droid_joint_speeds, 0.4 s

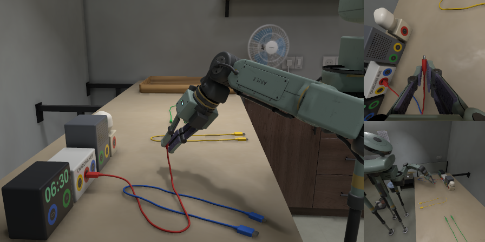R joints -84 97 72 140 96 65 9, 658 5 75, 58 -24 -77, -79 -39 -47, 10. Torso joints 562. Base. Camera 560 814 354, 8 -96 -26, -100 -8 0

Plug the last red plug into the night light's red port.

[0.48, -0.06, 0.12, -0.06, 0.60, 0.17, -1.72, 1.00, 0.000, 0.000, 0.000, 0.000]
